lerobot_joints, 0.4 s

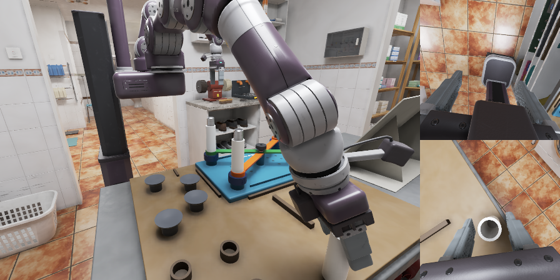R joints 87 75 17 44 37 40 88, 175 -756 940, 39 -17 -90, -39 -92 0, 54. L joints -1 18 25 99 0 39 1, 438 179 1137, 0 0 -100, 0 -100 0, 94. Torso joints 883. Base. Camera -108 -884 1192, 40 86 -32, 90 -43 -2
{"right_j1.pos": 87.1, "right_j2.pos": 74.7, "right_j3.pos": 16.5, "right_j4.pos": 43.5, "right_j5.pos": 37.0, "right_j6.pos": 39.6, "right_j7.pos": 88.3, "right_grip.pos": 58, "left_j1.pos": -1.1, "left_j2.pos": 17.8, "left_j3.pos": 25.0, "left_j4.pos": 98.6, "left_j5.pos": 0.1, "left_j6.pos": 38.7, "left_j7.pos": 1.0, "left_grip.pos": 100, "t1.pos": 882.9, "forward.pos": 0.0, "left.pos": 0.0, "turn_left.pos": 0.0}

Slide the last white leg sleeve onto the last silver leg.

{"right_j1.pos": 87.1, "right_j2.pos": 75.8, "right_j3.pos": 16.1, "right_j4.pos": 42.7, "right_j5.pos": 36.8, "right_j6.pos": 39.9, "right_j7.pos": 88.3, "right_grip.pos": 58, "left_j1.pos": -1.1, "left_j2.pos": 17.8, "left_j3.pos": 25.0, "left_j4.pos": 98.6, "left_j5.pos": 0.1, "left_j6.pos": 38.7, "left_j7.pos": 1.0, "left_grip.pos": 100, "t1.pos": 882.9, "forward.pos": 0.0, "left.pos": 0.0, "turn_left.pos": 0.0}
